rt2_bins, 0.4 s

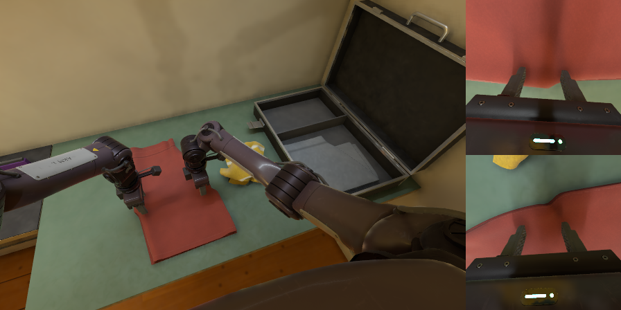R 566 -61 35, 1 0 -100, -100 -3 -1, 59. L 566 146 35, 0 0 -100, -100 0 0, 58. Base. Head -20 52. Camera 129 -25 760, 57 -21 -79, -34 -94 0

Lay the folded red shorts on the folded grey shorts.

0 127 128 126 127 131 122 118 128 128 126 128 128 126 120 128 128 128 128 128
